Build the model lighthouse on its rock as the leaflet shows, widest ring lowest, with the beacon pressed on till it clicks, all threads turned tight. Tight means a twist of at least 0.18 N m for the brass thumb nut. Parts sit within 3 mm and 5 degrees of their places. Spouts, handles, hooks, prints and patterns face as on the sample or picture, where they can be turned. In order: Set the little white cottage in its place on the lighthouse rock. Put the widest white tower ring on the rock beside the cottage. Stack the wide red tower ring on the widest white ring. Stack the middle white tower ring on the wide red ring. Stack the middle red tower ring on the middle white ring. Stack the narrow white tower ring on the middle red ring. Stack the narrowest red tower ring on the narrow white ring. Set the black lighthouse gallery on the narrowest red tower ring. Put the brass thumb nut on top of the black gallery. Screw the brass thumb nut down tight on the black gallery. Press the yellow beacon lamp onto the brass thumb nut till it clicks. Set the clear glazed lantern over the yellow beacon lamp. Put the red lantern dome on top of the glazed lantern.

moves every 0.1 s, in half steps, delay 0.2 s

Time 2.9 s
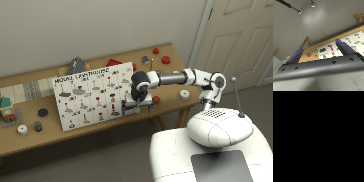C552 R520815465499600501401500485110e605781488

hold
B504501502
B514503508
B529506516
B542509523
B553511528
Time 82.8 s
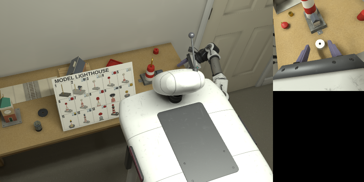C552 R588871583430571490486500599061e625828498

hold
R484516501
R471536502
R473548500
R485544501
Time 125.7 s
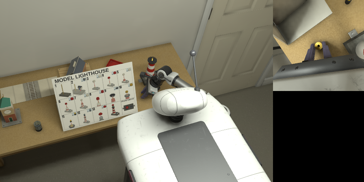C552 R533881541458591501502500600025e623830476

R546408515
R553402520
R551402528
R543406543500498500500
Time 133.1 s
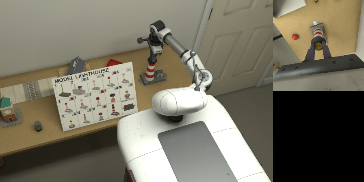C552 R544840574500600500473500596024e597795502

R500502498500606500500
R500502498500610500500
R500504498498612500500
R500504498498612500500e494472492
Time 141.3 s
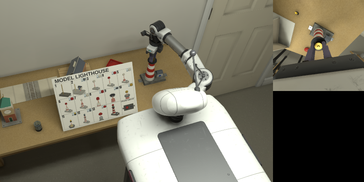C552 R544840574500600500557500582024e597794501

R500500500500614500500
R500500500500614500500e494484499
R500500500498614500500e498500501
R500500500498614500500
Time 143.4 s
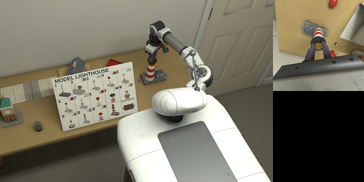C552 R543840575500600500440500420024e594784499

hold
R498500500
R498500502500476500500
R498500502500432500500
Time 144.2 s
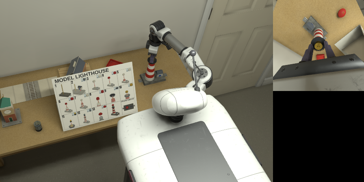C552 R543840574500600500487500401037e595787500

R500500500500386500500
R500500500500386500500
R500498500500386500500
R500500500500386500500
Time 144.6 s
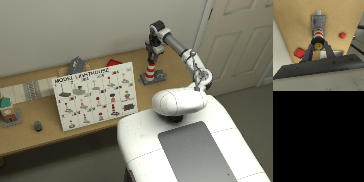C552 R543840574500600500564500423037e596792501

R498500500500386500500
R500500500500386500500
R500500500500386500500
R500500500500386502500
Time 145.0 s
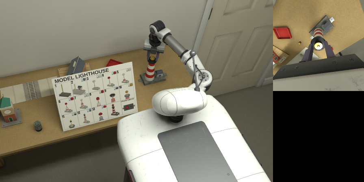C552 R543840574500600500600500494037e597796502

R500500500500386500500
R500500502500386500500
R498500500500386500500
R500502500500386500500e500498500
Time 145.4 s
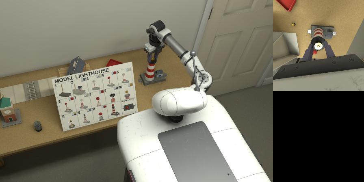C552 R544840574500600500573500569037e597799503

R500500500500386502500e501490496
R500498500500386502500
R500500500500386500500
R500502500500386500500
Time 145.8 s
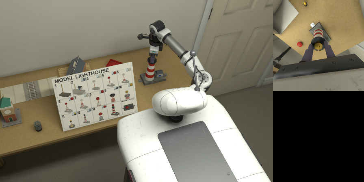C552 R543840574500600500499500600037e597799503

R500500500500386500500e500500500
R500500500500386500500e501486494
R500498500500386500500
R500500500500386500500
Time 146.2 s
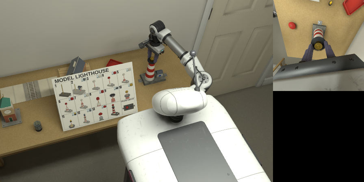C552 R543840574500600500420500560037e597800503

R500500500500386500500
R500502500500386500500
R500500500500410500500
R500500500500454500500
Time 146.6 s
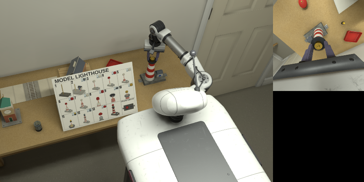C552 R544840574500600500400500492037e597801503

hold
hold
R500500500500500500477
hold
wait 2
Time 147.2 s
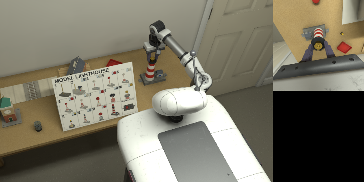C552 R544840574500600500407500462037e597803504

hold
hold
R498500500500524500500
R500500500500568500500
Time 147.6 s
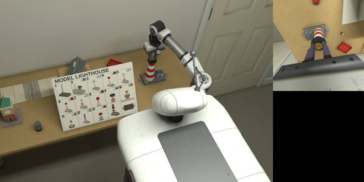C552 R544840574500600500407500462024e597803504

R500500500500602500500
R500500500500612500500
R500500500500614500500
R500500500500614500500
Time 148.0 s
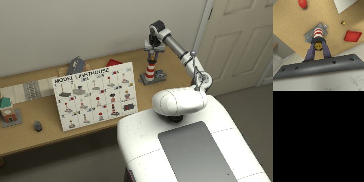C552 R544840574500600500401500513024e597801503

R500500500500614500500
R500500500500614500500
R500500500500614500500
R500502500500614500500
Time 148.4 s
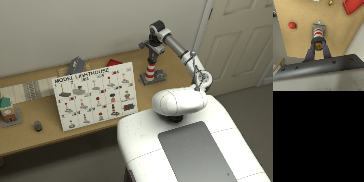C552 R544840574500600500442500581024e597798503

R500502500500614500500
R500502500498614500500
R500502500498616500500
R500502500500616500500
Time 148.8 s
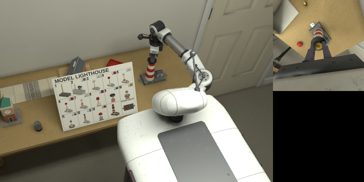C552 R544840574500600500519500598024e597795502

R500502500500614500500
R500502500500614500500
R500502500500614500500
R500502500498614500500e500500500
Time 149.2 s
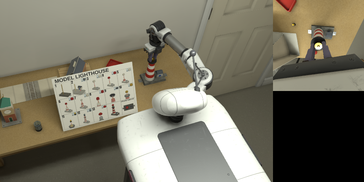C552 R543840574500600500585500553024e596791500

R500502500498614500500
R500502500498614500500e500502500
R500502500500614498500e501506502
R500502500500614498500
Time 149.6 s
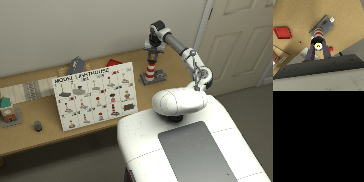C552 R543840574499600500596501474024e596789500

R500502500499614498500e498496500
R500502500498614500500e500506502
R500502500498614500500
R500502500500614500500
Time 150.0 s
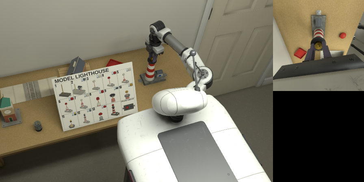C552 R543840574500600500546500411024e596788500

R500502500500614498500
R500502500498614498500
R500502500498590500500
R500502500500546500500e500496498
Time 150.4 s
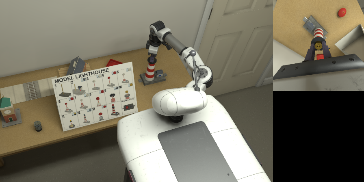C552 R543840574500600500467500406024e595786499

hold
hold
R500502500500500500500
hold
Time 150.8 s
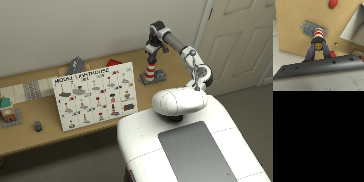C552 R543840574500600500440500420024e594784499

hold
R500502500500498500513
hold
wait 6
R500500500500476500500
